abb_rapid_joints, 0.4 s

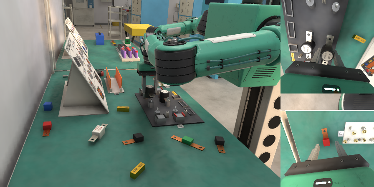R joints 110 109 -121 137 -103 87 20, 295 -469 847, -1 0 -100, -17 99 0, 54. L joints 83 10 -92 110 82 -89 10, 421 -72 866, 1 0 -100, 100 -1 1, 41. Torso joints 571. Base. Camera 693 830 1229, -23 -90 -38, -97 23 4
T_ROB_R: MoveAbsJ [110.0,109.4,-120.7,137.1,-103.1,87.1,19.8], vmax, fine, tool0;
T_ROB_R: g_MoveTo 54.2;
T_ROB_L: MoveAbsJ [83.5,9.6,-92.4,109.9,82.3,-89.0,10.0], vmax, fine, tool0;
T_ROB_L: g_MoveTo 41.1;
Set_torso [571.4];
Set_base [0.0,0.0,0.0];

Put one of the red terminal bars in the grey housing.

T_ROB_R: MoveAbsJ [108.5,108.4,-124.1,135.5,-105.8,83.0,20.4], vmax, fine, tool0;
T_ROB_L: MoveAbsJ [82.6,9.2,-92.9,109.2,81.3,-88.2,10.4], vmax, fine, tool0;
T_ROB_L: g_MoveTo 31.2;
Set_base [0.2,-0.1,0.0];
